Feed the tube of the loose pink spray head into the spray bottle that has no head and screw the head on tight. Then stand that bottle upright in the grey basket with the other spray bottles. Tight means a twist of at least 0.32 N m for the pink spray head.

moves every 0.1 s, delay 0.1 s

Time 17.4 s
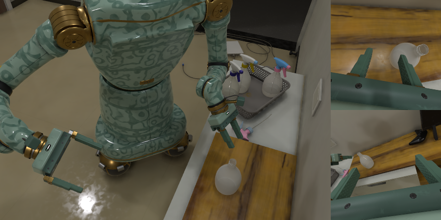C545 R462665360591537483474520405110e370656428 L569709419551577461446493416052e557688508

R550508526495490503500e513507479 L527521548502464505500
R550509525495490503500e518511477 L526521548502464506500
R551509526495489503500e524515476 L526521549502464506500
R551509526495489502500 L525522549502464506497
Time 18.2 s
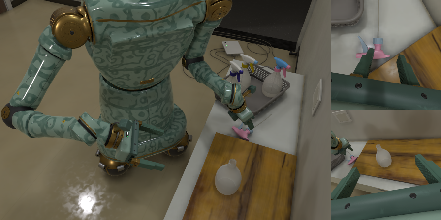C545 R507674382589544506504504400110e394668408 L591726458546587519545495411046e532686512

R540507520496492502500 L505505512501491502500
R526505514497495502500
R511502506
R502500501500499500500
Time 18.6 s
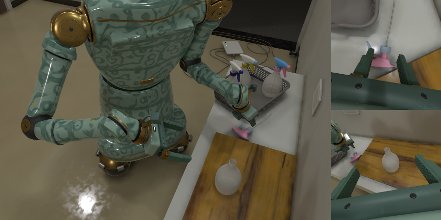C545 R519676388587547511513500401110e405672403 L592727461543588523552497415046e531687510

hold
hold
L504516499501500498500
L507532499501500497500
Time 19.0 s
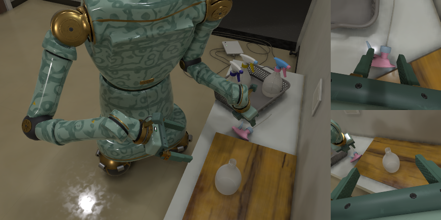C545 R519676388588547512513500401110e405672403 L593730460544587524552497415046e533687511

L509532501500500498500
L509525503500500499500
L509521504
L508517504499500500495
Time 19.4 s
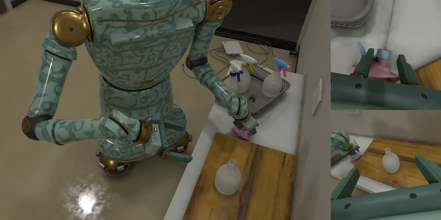C545 R519676388588547512513500401110e405672403 L597743461546586525552497415046e539687513

L504509504
L500502503
hold
hold
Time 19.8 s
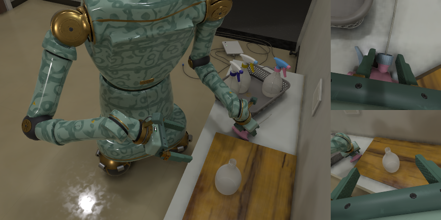C545 R519676388588547512513500401110e405672403 L598745463545586524552496415041e541687514

L500499501500500500480
hold
hold
L499500500
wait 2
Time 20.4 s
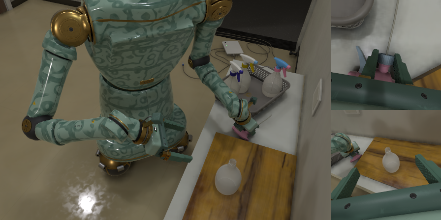C545 R519676388588547512513500401110e405672403 L598745463545586524552496415029e541687514

L498488499
L497475497
L496468488496501500500
L495467476491502502500
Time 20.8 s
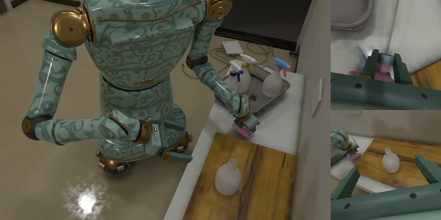C545 R519676388588547512513500401110e405672403 L596736460545587521552494415029e537687513

L496474460485503504500
L498482445479504506500
L497485439475505508500
L493484439474506509500
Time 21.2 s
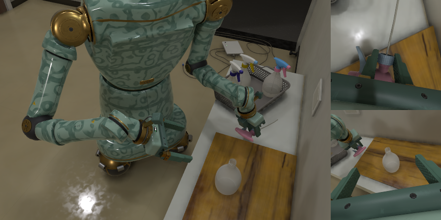C545 R519676388588547512513500401110e405672403 L594727438537592493548474416029e538689505

L489480440474506510500
L485476441475506513500
L480471446476507515500
L476467450477507517500
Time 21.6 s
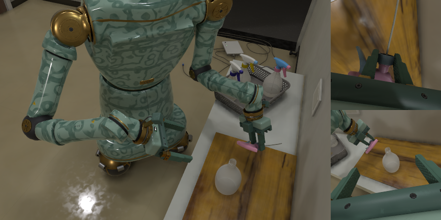C545 R519676388588547512513500401110e405672403 L587717413517588456548454425029e541690496

L473463456480506520500
L470458461481506523500
L467454468483507525500
L466450474486507528500
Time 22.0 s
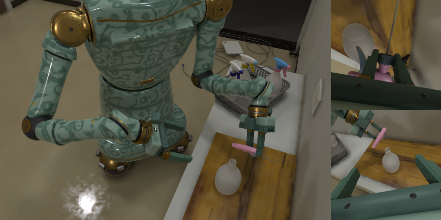C545 R519676388588547512513500401110e405672403 L574699396485573433557451434029e543690485

L468447483491505531500
L470444490494504533500e523497483
L474442496498503535500e529496487
L480445500501502535500e532496492
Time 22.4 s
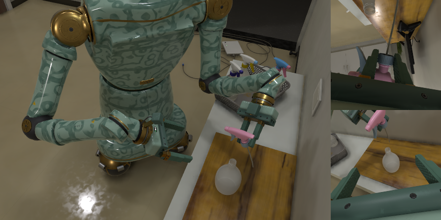C545 R519676388588547512513500401110e405672403 L561675391451551429572478434029e553689477

L488465502502501527500e520497498
L494486502502500518500e506499501
L497496501501500509500
L499499501
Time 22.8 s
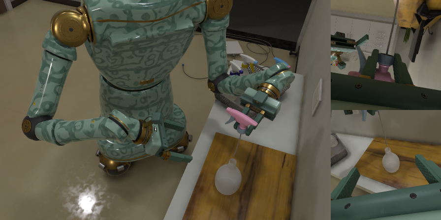C545 R519676388588547512513500401110e405672403 L558666391438537431574501433029e557688477

hold
hold
R502506501500500498500 L502503500
R504513501501500496500 L503507500
R505515501501500496500 L503511500
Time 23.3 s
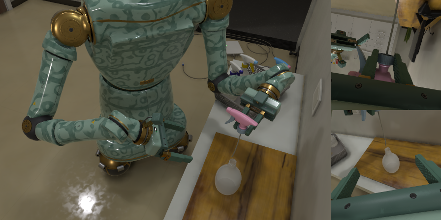C545 R519678388588545512513500401110e405673405 L558667391438537431574501433029e557688477

R505514501500501496500 L503515500
R506515502500500495500 L501518500e488502502
R506515502501500495500 L499521501e484502502
R505515502501500495500 L498528502e481502503
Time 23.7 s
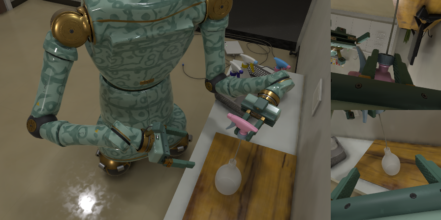C545 R522685389591539512513500401110e406677410 L559674391437537431574501433029e552689479

R504514502500500496500 L498534502e479502504
R503508501 L497537502e479501504
L497537503e481500503
L498534503e485500501
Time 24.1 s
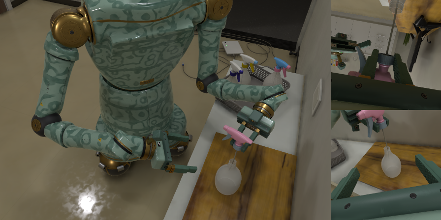C545 R524690389593534513514500401110e407678413 L558689392437536431574501433029e543690480

L498529502e489500500
L499521501e493500499
L500514501e496499499
L500506500
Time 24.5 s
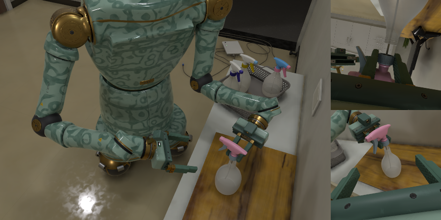C545 R524690389593535513513500401110e407678413 L558701392437536431574501433029e540689480

hold
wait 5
L500499501
hold
hold
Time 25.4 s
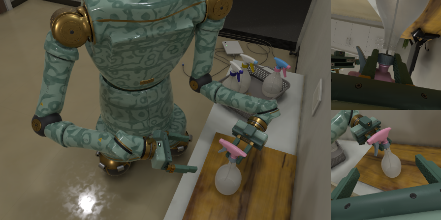C545 R524690389593535513513500401110e407678413 L558702392438537431574501433029e539689480

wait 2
L501500499
L501502499500500499500
L501504499
R499499501 L500504500
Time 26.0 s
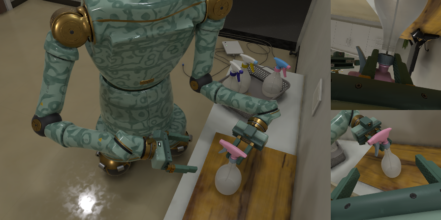C545 R524690389593535513513500401110e407678413 L558703392438537431574501433029e540689480

L500504500
R500499500 L500505501
L500505501
L499505500
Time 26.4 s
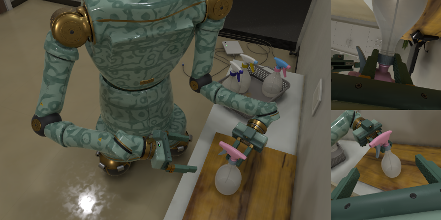C545 R524689389593535513513500401110e407678413 L558706392438537431574500433029e539689480

L499505500
L500503500
L500499501
hold
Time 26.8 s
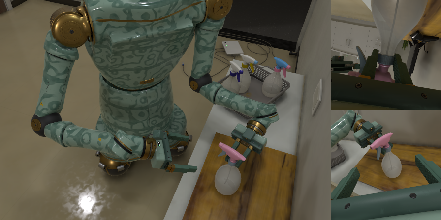C545 R524689389593535513513500401110e407678413 L558707392438537431574501433029e539689480

hold
hold
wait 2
R507512501500500499500 L500499500500500500512
R514526503 L501499501
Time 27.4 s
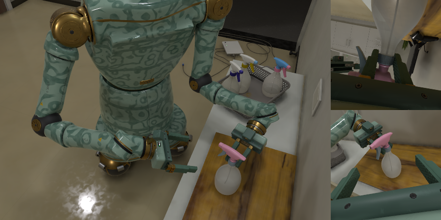C545 R525692389593534513514500401110e409679413 L558706392438537431574500433041e539689480

R520537504500500498500 L507498507
R523543504500500497500 L513494514501499500500
R524545504500501497500 L517486519506496499500
R525545504500501498500 L518479520513491499505e512502518
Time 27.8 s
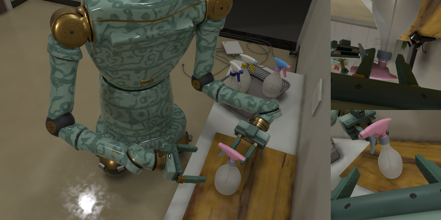C545 R535710391594530513514500401110e420684418 L563703397440541431576503436041e543690485

R527541504500500498500 L512475515521486498500e512501514
R529535504 L504472509526482498500e517500507
R531527505500501499500 L500474504527480498500e522499499
R532520505 L499479500525478499503e527497491
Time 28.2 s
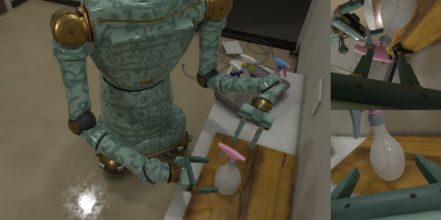C545 R548726393595527513514500401110e437686421 L566692402460567438591519462046e550690488

R531514504 L497484497524476500500e528495484
R527511504 L496489495524475500500
R521507503 L495492493523474501500e548486477
R515505502500500501500 L493494491521473501500e564475476
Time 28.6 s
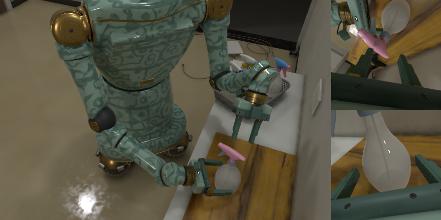C545 R560731394595527513513500401110e452684422 L565687399482587455597523507049e566686479

R508502501 L492497491521473501500e569463471
R503500501500500501469 L492499491520473501500e563453463
L492499491520473501500e552446457
L492499492520473502500e537445456
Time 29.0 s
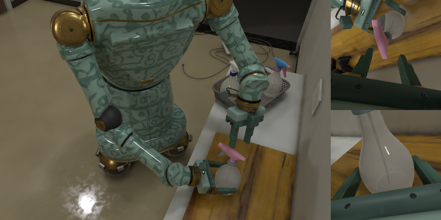C545 R562732395595528513514500401087e455683421 L561687395498598480584512552049e593667463

L492498493518475502500e520454462
L493497494514480502500e510463470
L495497497507489501500
L498498499502497501500
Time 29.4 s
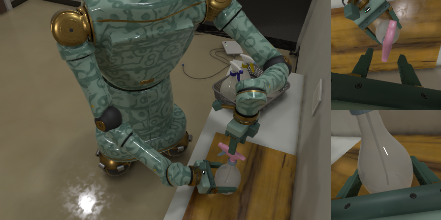C545 R562732395595528513514500401087e455683421 L560687393501600500565499576049e599651450

hold
R500500500
hold
hold
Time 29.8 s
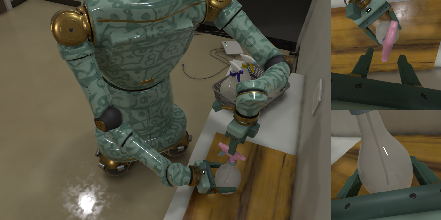C545 R562732395595528513514500401087e455683421 L559687393500600500565500576049e599651450

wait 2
L500513502
L501526504500500500495
L501529503
L500525502
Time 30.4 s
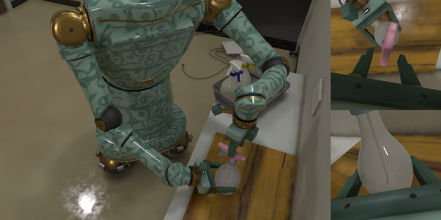C545 R562732394595528513514500401087e455683421 L560694394500600500565500576044e596657454

L500516501
L500507500
Le496505502
hold
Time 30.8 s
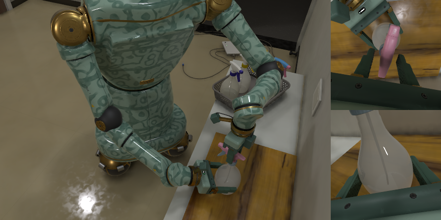C545 R562732394595528513514500401087e455683421 L560701394500600500565500576044e594661455

hold
L500499500500499500460
L500499500500500500460
L500499500500500500460
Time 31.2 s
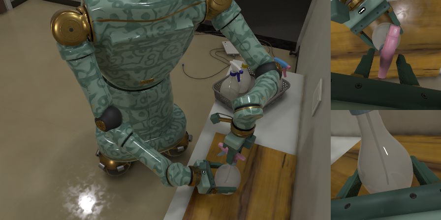C545 R562732394595528513514500401087e455683421 L560701394500600500565500576024e594661455

hold
L500500501500503500500
L500500501500522500500
L500500500499541500500
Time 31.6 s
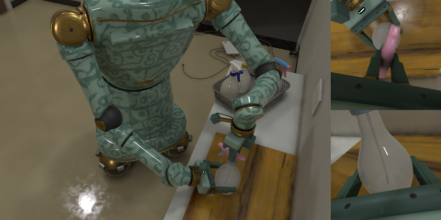C545 R562732395595528513514500401087e455683421 L560701394500600500570500572019e594661456

L500501500499549500500e493508502
L500501500499550500500
L500501500499550500500e493509502
L500501501499549500500
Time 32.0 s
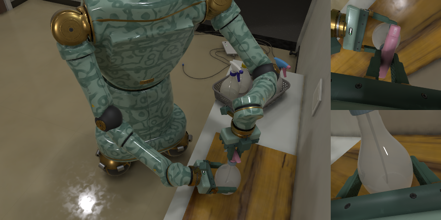C545 R562732394595528513514500401087e455683421 L560701394499600500600501505019e591664456

L500501501499550499500
L500501500499550499500
L500501500499550500500
L500501500499550500500
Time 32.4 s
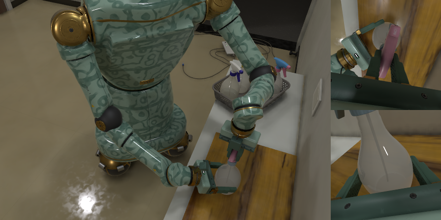C545 R562732395595528513514500401087e455683421 L560701394499600501575501434019e590666456

L500501500499550499500e502498501
L500501500499550499500
L500501500498551500500
L500501500498550500500e501501502
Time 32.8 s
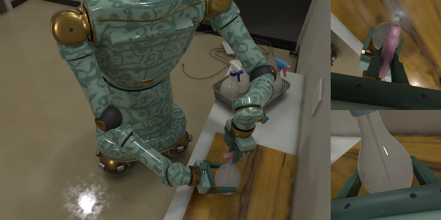C545 R562732394595528513514500401087e455683421 L560701394500600501507501400019e590665456

L500501500498550500500
L500501500498550500500
L500501500498550500500e500502502
L500501500498551500500
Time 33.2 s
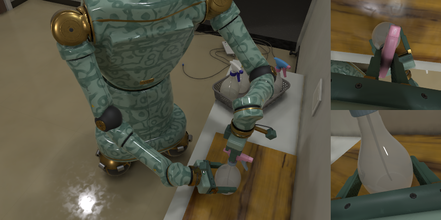C545 R562732394595528513514499401087e455683421 L560701394500600501435501424019e590665456

L500501500498550501500
L500501500499550501500e500501502
L499501500499550501500
L499501500499551501500
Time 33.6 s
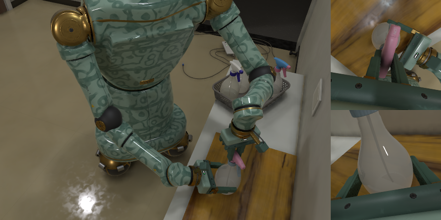C545 R562732394595528513514500401087e455683421 L560701394500600501400500490019e590665456

L499501500499551501500e500501502
L499501500499550501500
L500501501499550501500
L500501501499549500500
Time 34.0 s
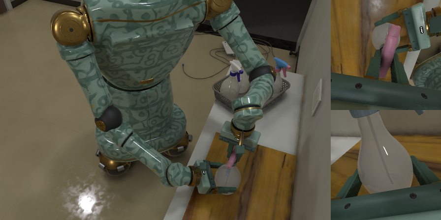C545 R562732394595528513514500401087e455683421 L560701394500600500423500563019e590666457

L500501500500545500500e492508502
L500501500500540500500e487511502
R500500501500500500500 L500501501499532500500e477518504
L500501501500517500500e480515503
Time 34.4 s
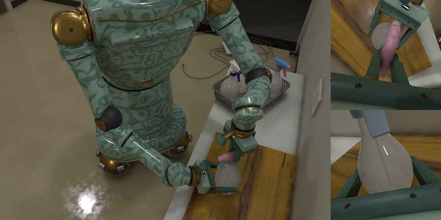C545 R562732394595528513513500401087e455683422 L560701394500600500477500597019e584671458

L500501500500504500500
hold
hold
L500500500500500500500
hold
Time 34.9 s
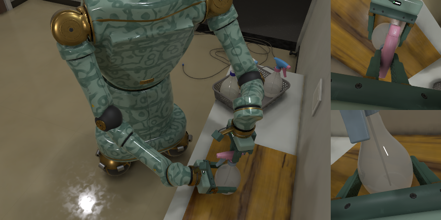C545 R562732395595528513513500401087e455683422 L560701394500600500486499599019e582672458

hold
hold
L500500500500500500500
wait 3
L500500500500500500540
L500500500500500500540
L500499500500500500533
hold
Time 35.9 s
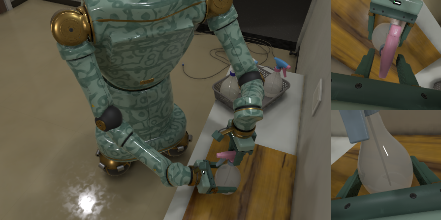C545 R562732395595528513513500401087e455683422 L560701394500600501486499599060e582672457

L500498501500499500500
L499488500499491500500
L499476500499482500500e528473490
L500476501500468500500e532467489
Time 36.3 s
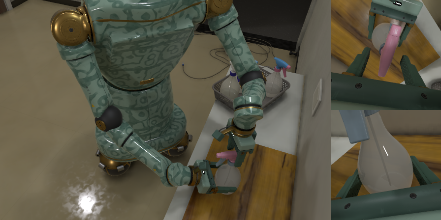C545 R562732395595528513513500401087e455683422 L559698394500600500477500597060e588666455

L500482501501455500500e528467491
L500490500501448501500e521473494
L500496500500448501500e513483497
L500499500500447501500e509488498
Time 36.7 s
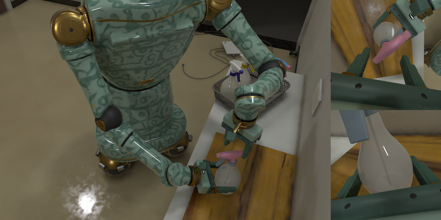C545 R562732395595528513513500401087e455683422 L560691394500600500420500560060e597655453

L500499500501447501500
L500499501501448500500
L499499501500448500500e505491499
L499499500500447500500
